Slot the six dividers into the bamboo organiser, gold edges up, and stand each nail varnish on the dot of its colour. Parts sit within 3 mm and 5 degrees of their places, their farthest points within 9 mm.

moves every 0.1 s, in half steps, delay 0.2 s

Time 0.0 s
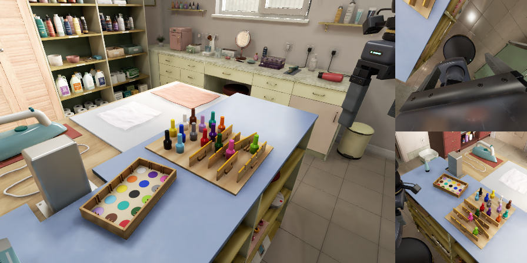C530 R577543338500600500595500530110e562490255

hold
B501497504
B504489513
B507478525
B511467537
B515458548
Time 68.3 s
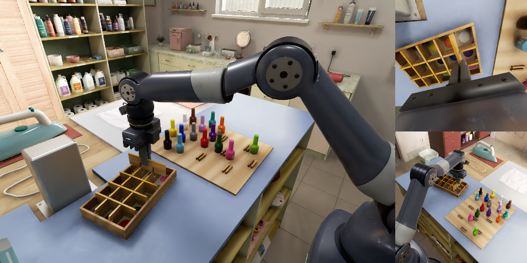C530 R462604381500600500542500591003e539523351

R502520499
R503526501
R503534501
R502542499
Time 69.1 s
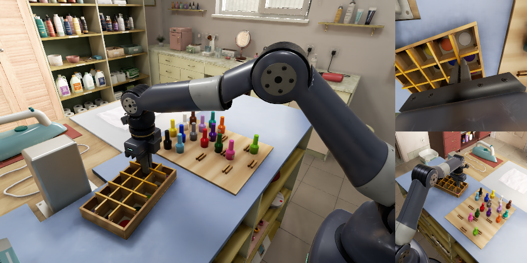C530 R462613381499600500542500591003e538525352

hold
R504508499
R504502499499500498527
R504500499
R503498501
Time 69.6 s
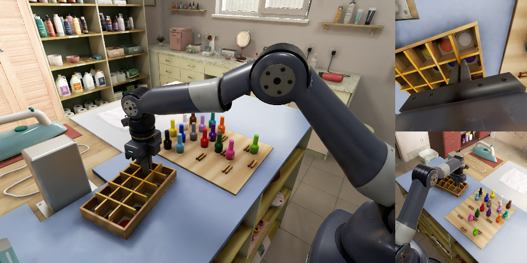C530 R462614381499600500542500591003e537526352

R503496501
hold
hold
hold
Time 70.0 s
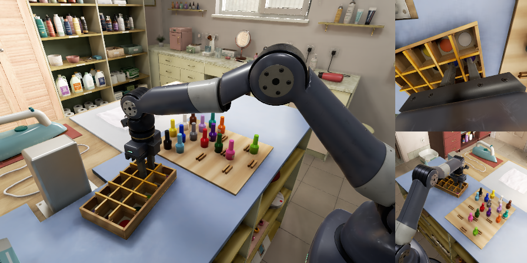C530 R462614381500600500542500591030e537526352

hold
R502482499
R505462502
R514436516
R525422536
R538432561502508506500
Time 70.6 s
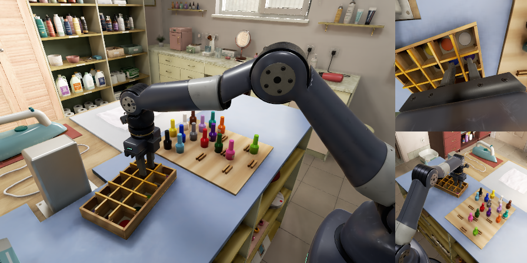C530 R462610381500600500542500591030e538525351

R549454580503516509500
R557476590506520511500
R558490594508522510500
R557498592508520510500
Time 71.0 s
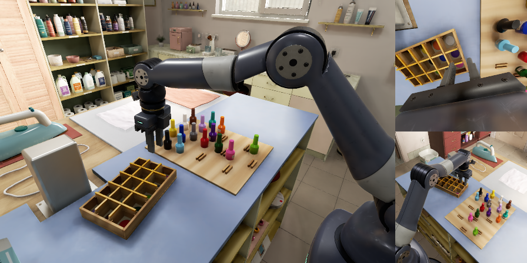C530 R470597393496600502548500588030e546518355

R554502587505518509500
R541504562504510505500
R526506540
R512504517
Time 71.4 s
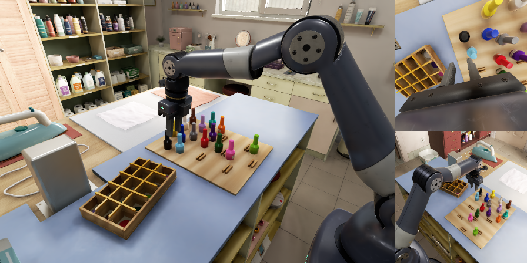C530 R481596413490599507560501580030e554514362

hold
R502498499
hold
hold
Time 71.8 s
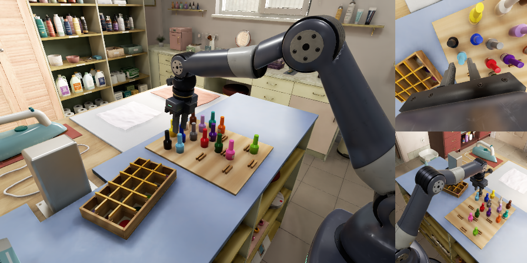C530 R485597419489599508561500579030e556514364

hold
R501498497
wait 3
R503508497
R503518497
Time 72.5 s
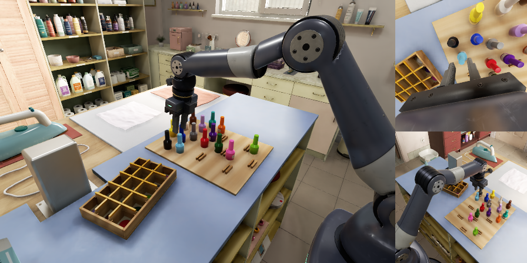C530 R485597418489599508561500579030e556514364

R502528499
R503534501
R502530499
R502520499
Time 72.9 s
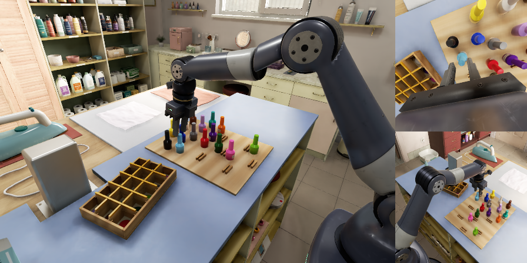C530 R485601418489599508561500579030e555515364

R502508499
hold
hold
R502498499500500500470
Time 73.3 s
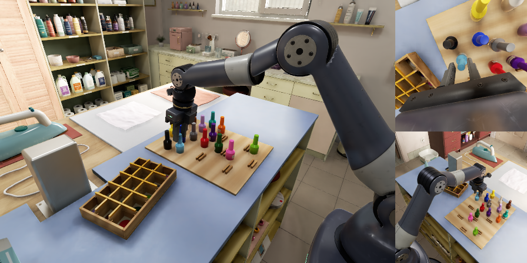C530 R485606418489599508561500579030e554517365

hold
hold
hold
hold
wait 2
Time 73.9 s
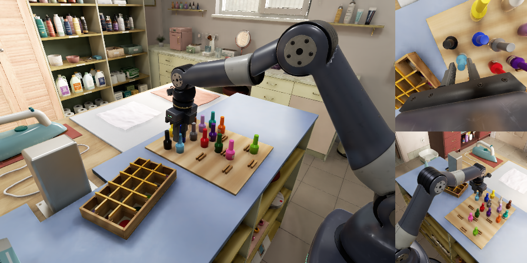C530 R485606418489599508561500579024e554517365

hold
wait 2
R501480497
R497462492
R481446470
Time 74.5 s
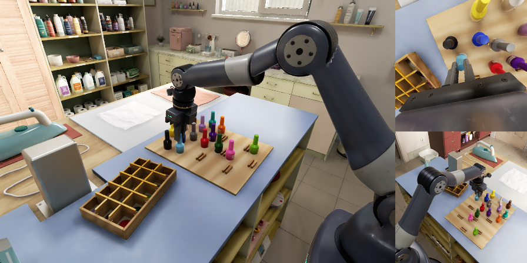C530 R485606418489599508561500579015e554517365

R462444445
R445454426
R440472417
R436484412
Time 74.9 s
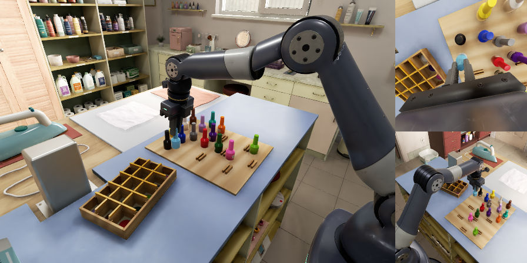C530 R480596412489599508561500579015e554514361

R436490412
R435494410
R433496411
R436498412
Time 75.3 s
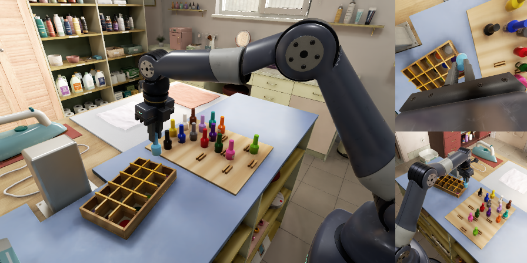C530 R465592393489599509561500579015e547516353

R436500412
R436500414
R441502421
R456504439
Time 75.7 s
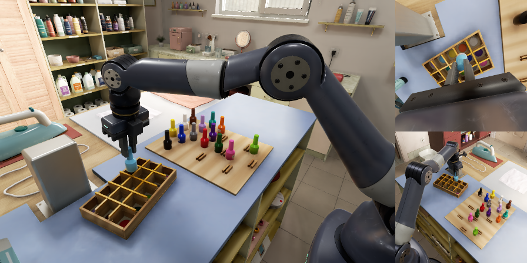C530 R450592373489599509561500579015e538522345

R474504462
R490500482
hold
hold
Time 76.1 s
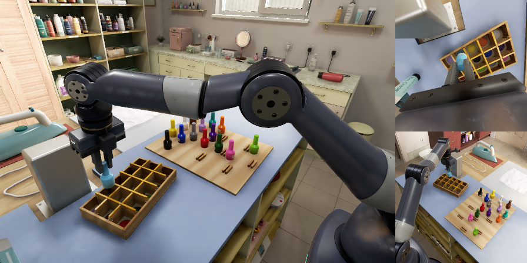C530 R440593360489599509561500579015e530531339

hold
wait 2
R505498502
hold
hold
